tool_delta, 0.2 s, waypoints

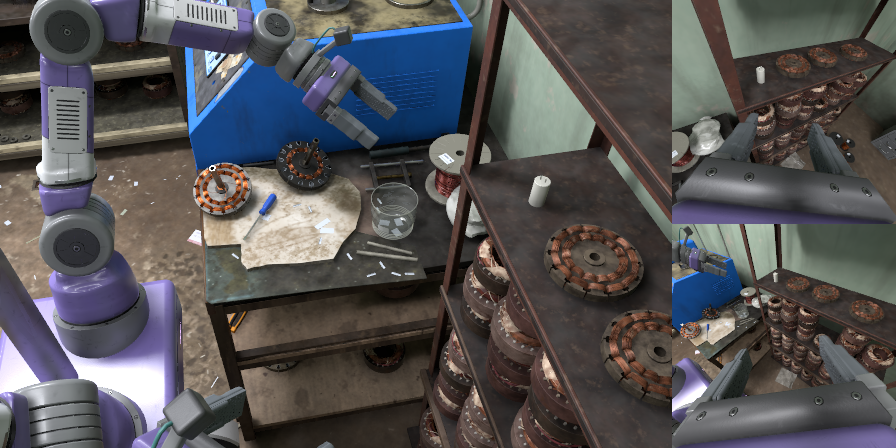R -64 543 252, 56 52 65, 80 -13 -58, 94. L 59 656 836, 78 52 -34, -43 4 -90, 70. Camera 1182, -1 73 68, 100 2 0

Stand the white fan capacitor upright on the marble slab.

L517482602525498482500
